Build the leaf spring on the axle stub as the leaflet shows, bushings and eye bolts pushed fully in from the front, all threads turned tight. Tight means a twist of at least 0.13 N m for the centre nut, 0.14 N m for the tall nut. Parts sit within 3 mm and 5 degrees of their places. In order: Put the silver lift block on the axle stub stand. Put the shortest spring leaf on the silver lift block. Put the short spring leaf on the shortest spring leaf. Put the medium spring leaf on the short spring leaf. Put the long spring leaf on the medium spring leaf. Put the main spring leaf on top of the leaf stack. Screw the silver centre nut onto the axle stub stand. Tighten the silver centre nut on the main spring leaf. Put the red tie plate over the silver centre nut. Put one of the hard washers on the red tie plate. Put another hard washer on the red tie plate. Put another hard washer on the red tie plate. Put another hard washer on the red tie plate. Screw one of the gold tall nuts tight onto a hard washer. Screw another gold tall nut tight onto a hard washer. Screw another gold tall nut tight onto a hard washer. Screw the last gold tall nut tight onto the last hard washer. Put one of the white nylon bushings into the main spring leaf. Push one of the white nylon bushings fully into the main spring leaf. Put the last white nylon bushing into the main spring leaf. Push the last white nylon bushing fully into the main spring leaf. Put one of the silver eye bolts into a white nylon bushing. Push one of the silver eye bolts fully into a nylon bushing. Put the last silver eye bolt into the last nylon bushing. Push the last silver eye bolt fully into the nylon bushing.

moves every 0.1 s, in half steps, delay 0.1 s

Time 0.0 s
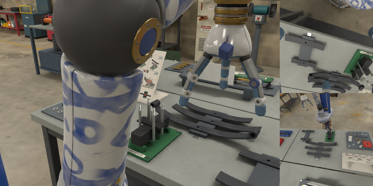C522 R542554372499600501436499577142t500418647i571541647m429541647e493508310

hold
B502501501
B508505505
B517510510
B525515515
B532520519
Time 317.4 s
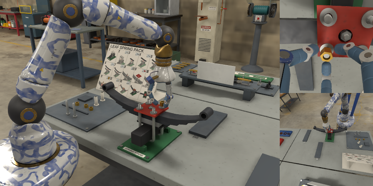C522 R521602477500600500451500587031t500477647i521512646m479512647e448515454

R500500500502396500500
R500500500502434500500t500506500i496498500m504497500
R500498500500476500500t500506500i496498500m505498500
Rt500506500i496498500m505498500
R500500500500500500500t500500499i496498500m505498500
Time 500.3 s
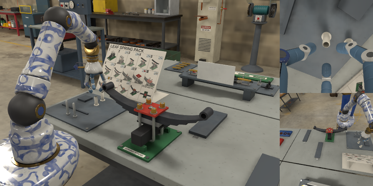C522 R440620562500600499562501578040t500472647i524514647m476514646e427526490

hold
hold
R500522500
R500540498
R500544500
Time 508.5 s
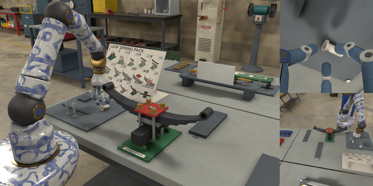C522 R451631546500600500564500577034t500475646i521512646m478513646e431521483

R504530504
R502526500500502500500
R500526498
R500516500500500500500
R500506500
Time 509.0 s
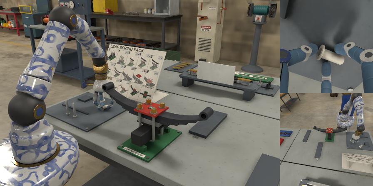C522 R452638547500600500566500575034t500475646i521512646m478513646e432525487

hold
Rt500502500i498499500m502499500
Rt500504500i496498500m504498500
Rt500504500m504498500
Rt500504500i496498500m504498500
Rt500504500i496498500m504498500
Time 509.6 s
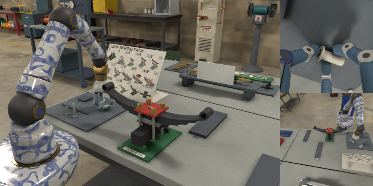C522 R452639547500600500565500576026t500479646i518510646m481511646e432525488

Rt500504500i496498500m504498500
Rt500504500i496498500m504497500
Rt500504500i496498500m504497500
Rt500504500i501500500m500500499
Rt500505500m500501499
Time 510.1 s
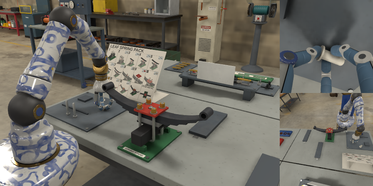C522 R452638547500600500565500576018t500484647i515508647m485508647e432525488

Rt500505500
Rt500505500
Rt500505500i499500500
Rt500505500
Rt500505500
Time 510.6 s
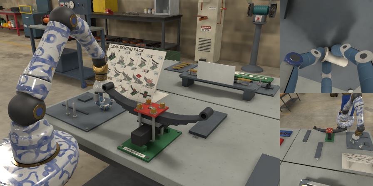C522 R452638547500600500565500576015t500491647i516509647m484510646e432525488

Rt500502498i496498498m503498498
Rt500504497i492495496m507495497
Rt500506496i488493494m511493495
Rt500506496
Ri490496495m510496495
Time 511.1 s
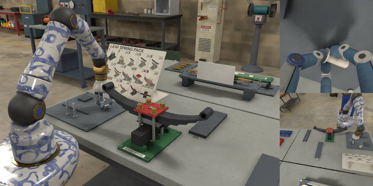C522 R452639547500600500565500576008t500495645i514507646m486507646e432525488

hold
Rt500504498
hold
R500498500
R500488500
R500472500
R500454500500498500500
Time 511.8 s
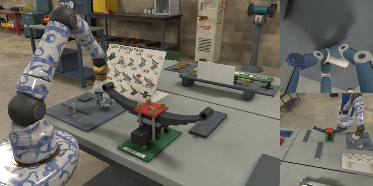C522 R452638547500600500565500576008t500495644i514507646m486507646e432525487

R500440500502496498500
R500420500502494498500
R500400498502492498500
R500390496502490498500i490497495m511497495
R499390490502490498500
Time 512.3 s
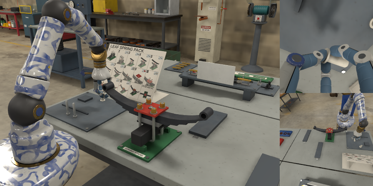C522 R452620547502600502562498578008t500495644i514507646m486507646e429518479

R499396470502490498500
R501406448502488498500
R502426424502488498500
R502446406502490500500
R501466396502490500500t500503499i489497495
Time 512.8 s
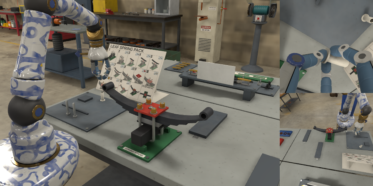C522 R452595536504600505554494584008t500496644i514507646m486507646e422509462

R501478390502490498500
R501486388500492498500
R501490390500492500500
R502506400500490500500
R501526416502490498500
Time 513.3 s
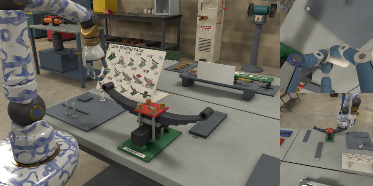C522 R453588508504600509546490588008t500496645i514507646m486507646e409504438

R501546450500492498500
R500552482
R502536498
R500514500500500500500
hold
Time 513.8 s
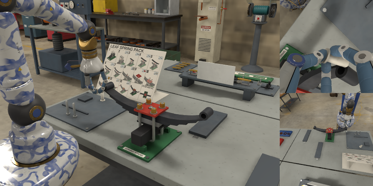C522 R453598497505599510541489591008t500496645i514507646m486507646e405504432

hold
R505498494
R509494489t500502499i488497495m512497494
R512494485502502498500
R511494489
